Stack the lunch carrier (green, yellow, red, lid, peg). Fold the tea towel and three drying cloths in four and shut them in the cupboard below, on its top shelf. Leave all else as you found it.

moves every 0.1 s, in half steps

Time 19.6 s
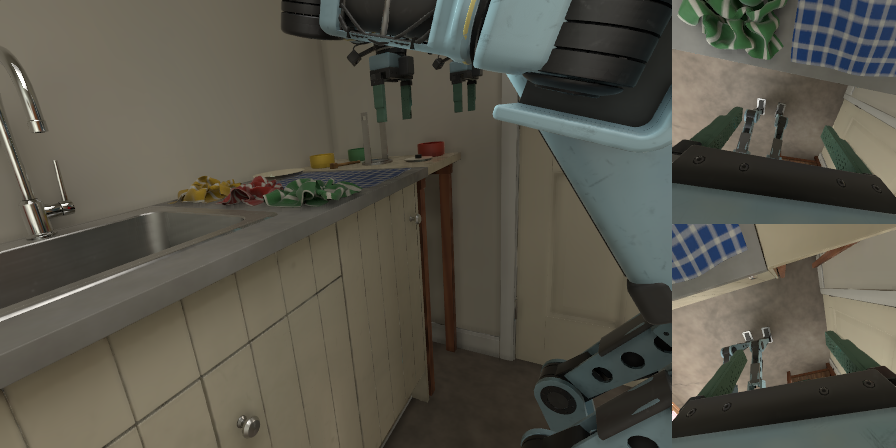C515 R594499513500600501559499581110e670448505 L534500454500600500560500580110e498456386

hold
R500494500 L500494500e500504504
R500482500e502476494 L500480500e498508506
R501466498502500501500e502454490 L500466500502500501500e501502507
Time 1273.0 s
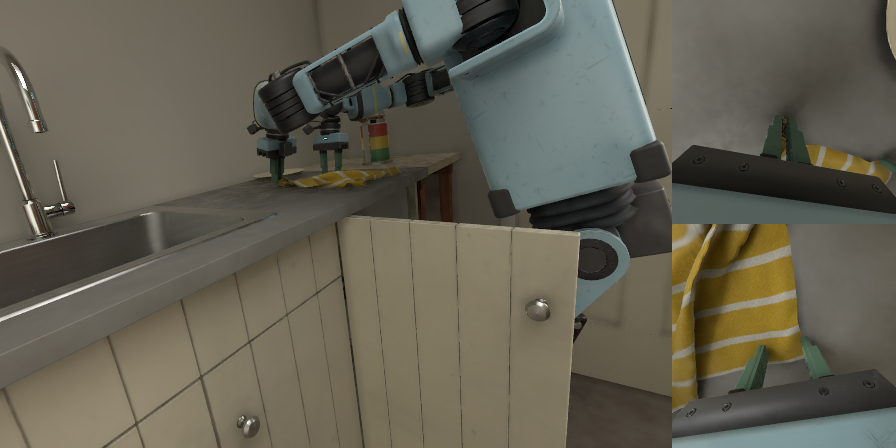C515 R492536534491599489422500563046e571478558 L453534508481597515562500578008e480485424

hold
hold
hold
hold
R501506498
L500500500
R501508498
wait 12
R500508500500500500492
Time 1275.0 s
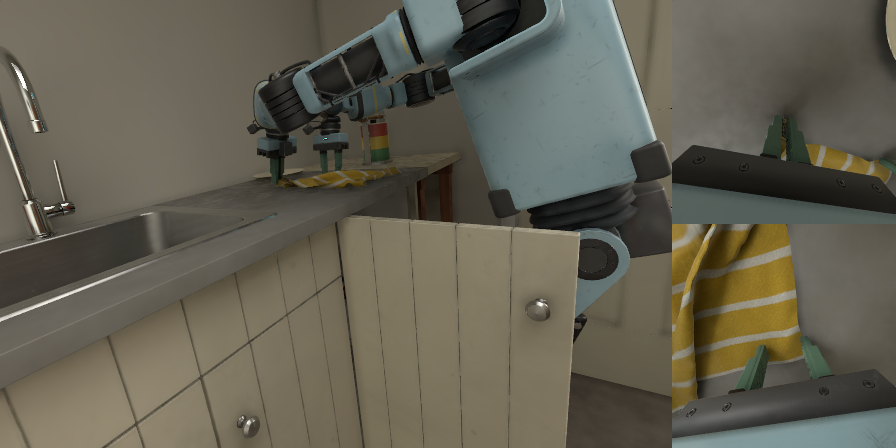C515 R492536534491599489422500563046e571478558 L453534508481597515562500578008e480485424

hold
hold
hold
R500508500498500499495
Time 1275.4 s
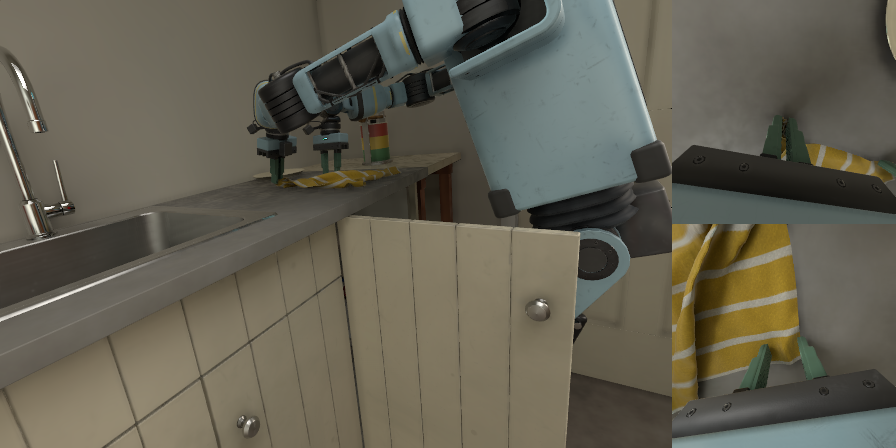C515 R492536534491599489422500563034e571478558 L453534508481597515562500578008e480485424

hold
hold
R501510498
R501510498500500500493
hold
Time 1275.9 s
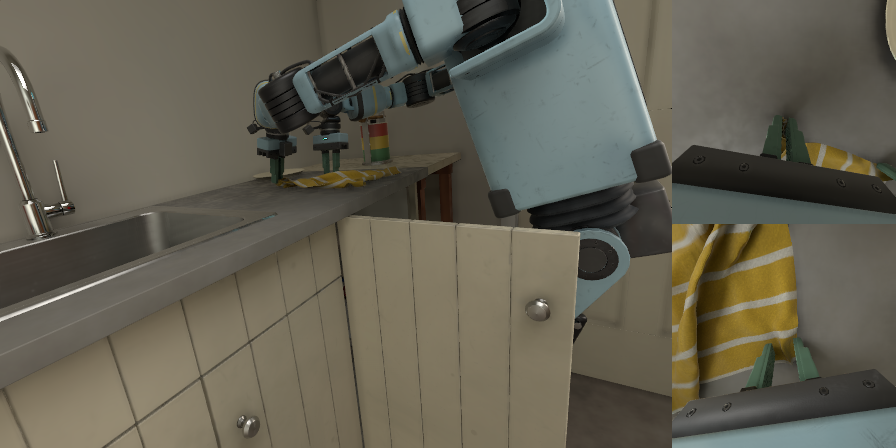C515 R492536534491599489422500563027e571478558 L453534508481597515562500578008e480485424

R502508501
hold
R500508500500500500495
hold
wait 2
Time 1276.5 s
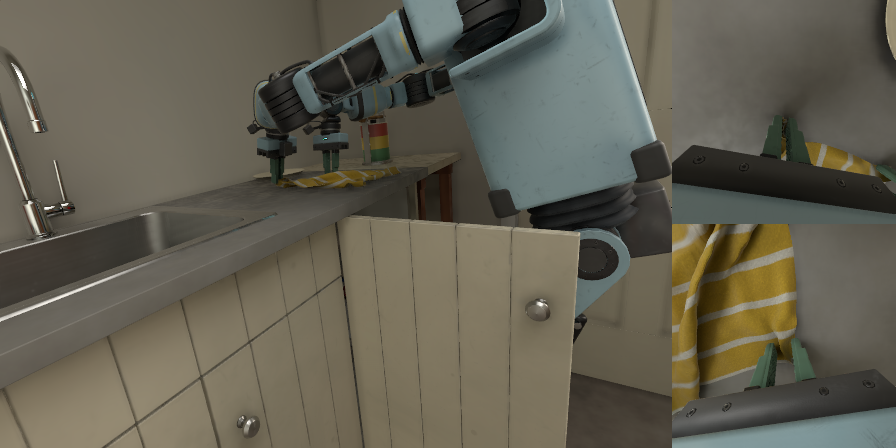C515 R492536533491599489422500563022e571478558 L453534508481597515562500578008e480485424

R502510501501498498493
hold
R500508500500500500500
hold
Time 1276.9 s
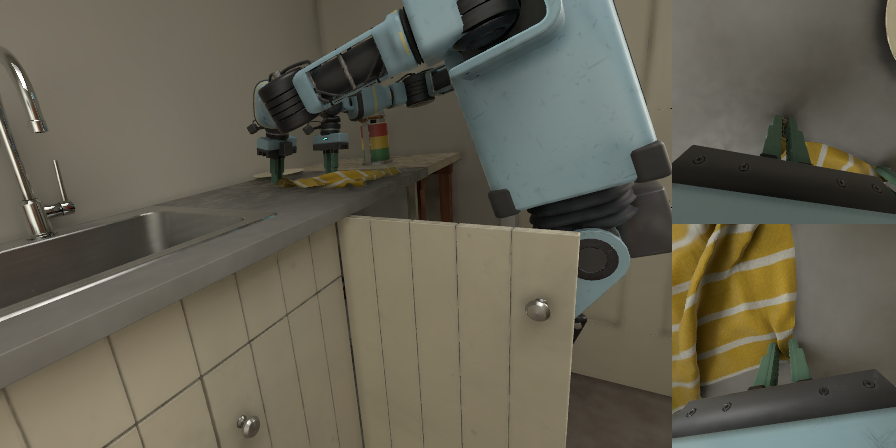C515 R492536533491599489422500562015e571478558 L453534508481597515562500578008e480485424

R500510500498500499495
hold
R502508501
hold
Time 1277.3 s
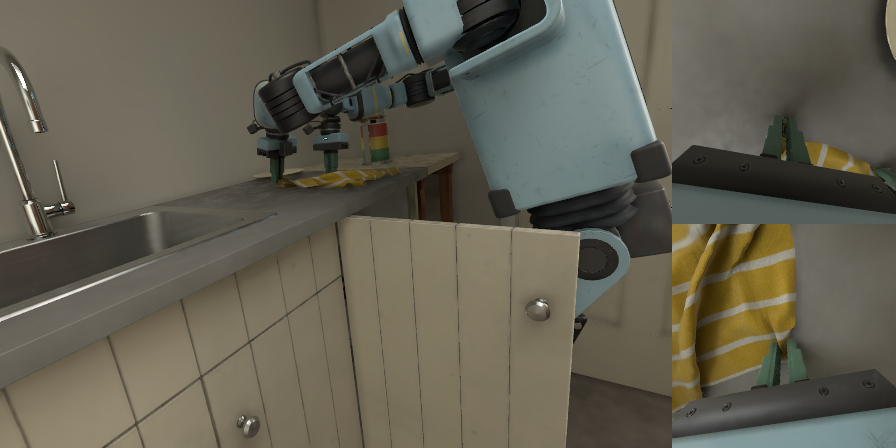C515 R492536533491599488422500562011e571478558 L453534508481597515562500578008e480485424

R499510502500500500495
hold
R502508501
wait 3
R500510500
hold
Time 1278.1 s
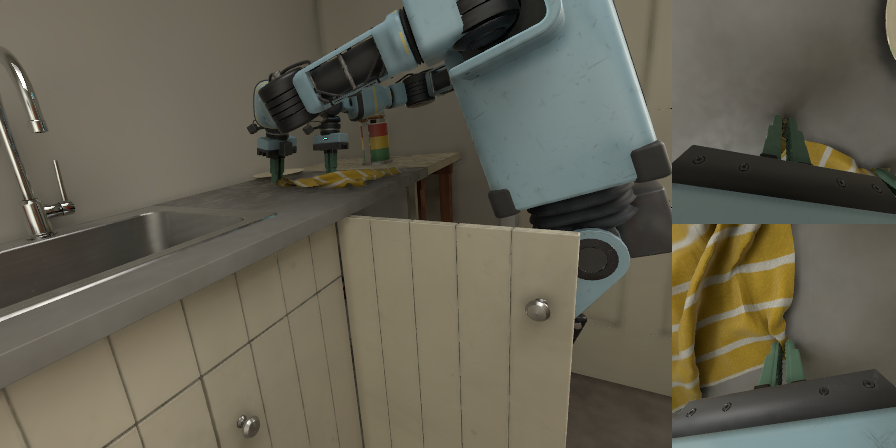C515 R492536534491599488422500562007e571478558 L453534508481597515562500578008e480485424

hold
R502508501
hold
hold
hold
R500510500
hold
hold
R502508501
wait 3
R500510500
hold
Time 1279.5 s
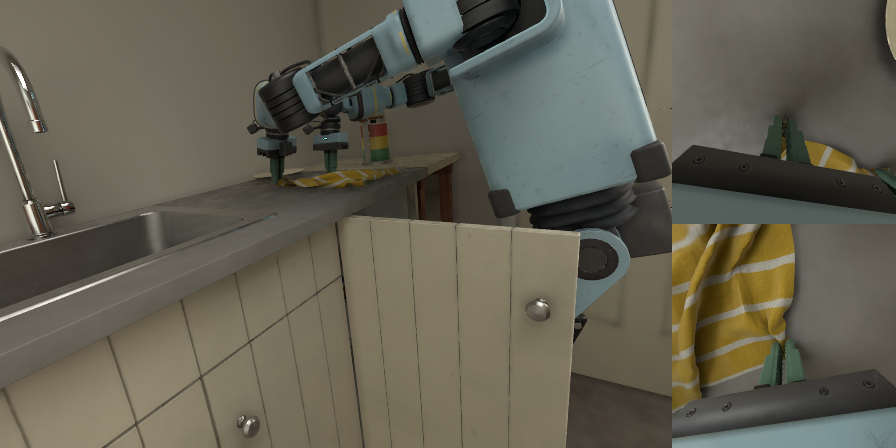C515 R492536534491599488422500562007e571478558 L453534508481597515562500578008e480485424

hold
R502508501
hold
hold
hold
R500510500
hold
hold
R502508501
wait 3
R500510500
hold
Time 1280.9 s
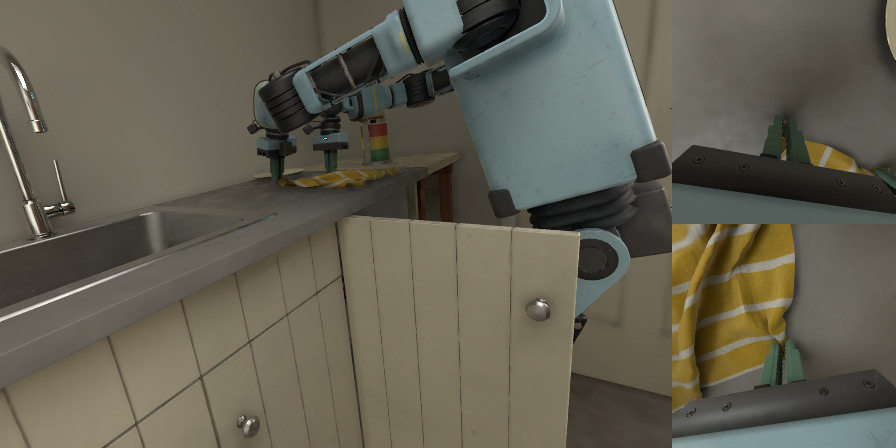C515 R492536534491599488422500562007e571478558 L453534508481597515562500578008e480485424

hold
R502508501
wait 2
R500510500
hold
R502508501
hold
R500510500
hold
R502508501
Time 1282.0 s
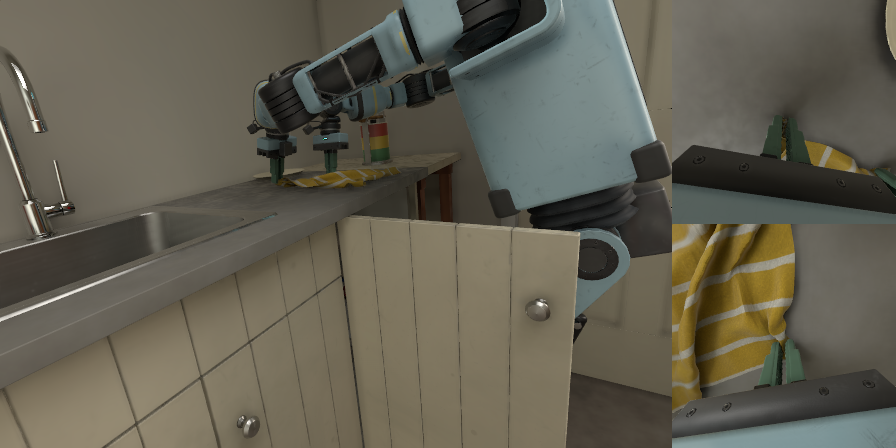C515 R492536534491599488422500562007e571478558 L453534508481597515562500578008e480485424

hold
hold
R500510500
hold
R502508501
hold
R500510500
hold
R502508501
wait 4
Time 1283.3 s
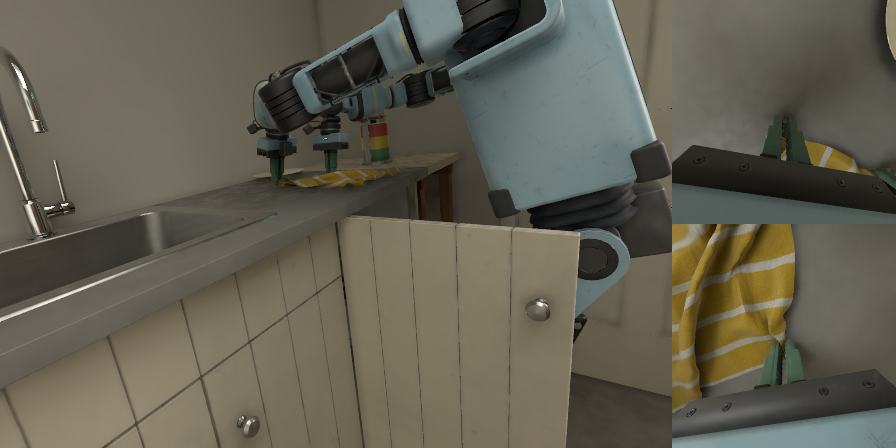C515 R492536534491599488422500562007e571479558 L453534508481597515562500578008e480485424

R501502503
hold
R502498505
R505490509
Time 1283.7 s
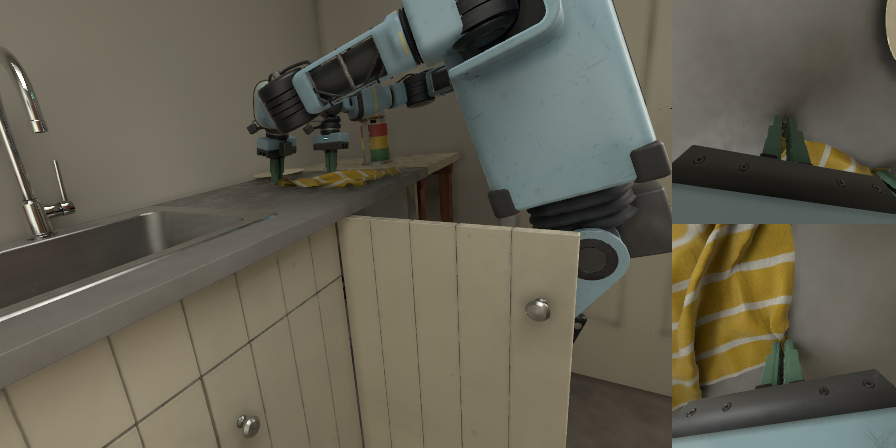C515 R492535534491599488422500562003e572478558 L453534508481597515562500578008e480485424

R504480510
R504478510503500499495
R505480509
R505482509
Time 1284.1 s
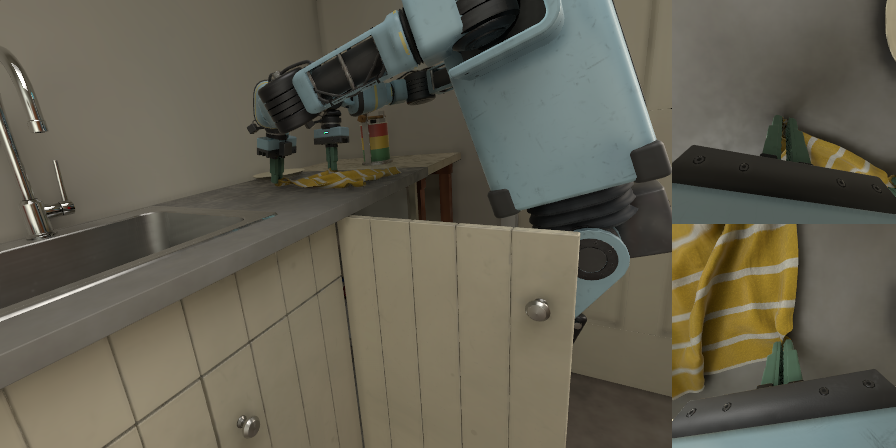C515 R493531537492599490422500562003e573476560 L453534508481597515562500578008e480485424

R503488508
R500494504
hold
R500500500
hold
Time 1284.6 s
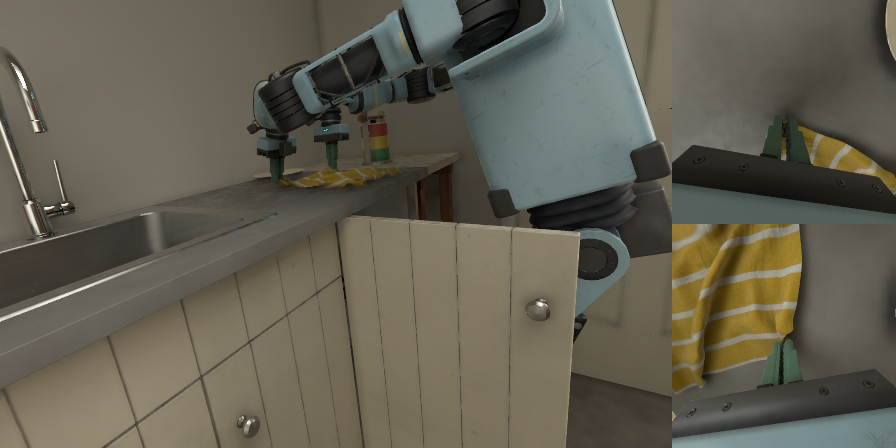C515 R493529537492599490422500562003e573475560 L453534508481597515562500578008e480485424

hold
hold
R500498500 L501494498
R503492499501500503500 L504486495
R506482496503500508500 L507468490
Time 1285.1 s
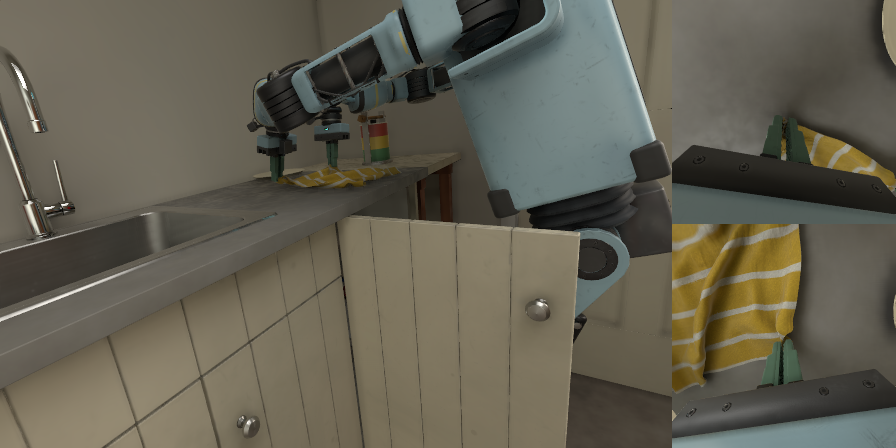C515 R494528537490599490422498562003e574475561 L453532507481597515562500578008e479484424

R509474495506500511500 L511452485
R511466494509500515500 L514440482
R511464494508500517500 L515436480
R512462492507500514500 L516434478
